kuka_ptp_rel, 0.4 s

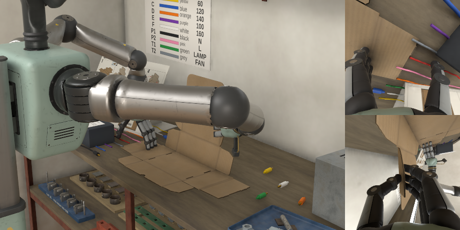R joints 97 64 -117 104 -4 26 -10, 609 -149 1011, 36 86 -37, -91 41 6, 0, tips 0 -9 143, 23 7 146, 0 5 145, -23 3 145. L joints 106 37 -123 96 -70 9 77, 539 262 872, -3 7 -100, -33 94 8, 126, tips 0 76 145, 23 -78 145, 0 -78 145, -23 -78 145. Torso joints 713. Base. Camera -589 -1405 1591, 59 75 -30, 78 -62 -1

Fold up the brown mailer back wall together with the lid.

R: PTP_REL {A1 2.45, A2 2.82, A3 -4.10, A4 4.02, A5 2.37, A6 -1.20, A7 -5.95}
L: PTP_REL {A1 0.30, A2 0.06, A3 0.07, A4 0.19, A5 -0.22, A6 0.16, A7 0.07}
L: GRIP(119.8)
L: SET_index({index_x 0.0, index_y 3.0, index_z 1.2})
L: SET_middle({middle_x 0.0, middle_y 3.6, middle_z 1.3})
L: SET_ring({ring_x 0.0, ring_y 3.4, ring_z 1.2})
SET_torso({t1 -2.5})
